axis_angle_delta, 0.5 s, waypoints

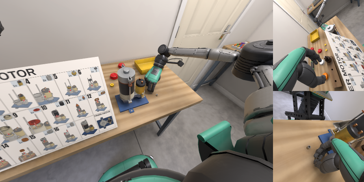R 446 -294 14, 0 0 -100, -57 82 0, 2, tips 16 40 123, 23 57 125, 6 57 124, -11 43 56, -22 42 51. L 494 213 338, 1 0 -100, -18 98 0, 41, tips 15 -19 124, 24 -75 126, 6 -75 126, -10 -40 66, -21 -39 59. Base. Camera 136 -33 423, 60 -30 -74, -39 -92 5

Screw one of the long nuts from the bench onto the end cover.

right position: 0.0 0.0 2.7; rotation: -0.03 0.02 1.00 1.5; gripper: 0.0; thumb: 0.1 0.6 -0.2; index: -0.1 -0.4 -0.1; middle: 0.0 -0.4 -0.1; ring: 0.0 0.1 -0.1; little: 0.0 0.0 0.0
left position: 0.1 0.0 0.0; gripper: 4.1; thumb: 0.0 0.0 0.0; index: 0.0 0.0 0.0; middle: 0.0 0.0 0.0; ring: 0.0 0.0 0.0; little: -0.1 0.0 0.0
base: 0.0 0.0 0.0
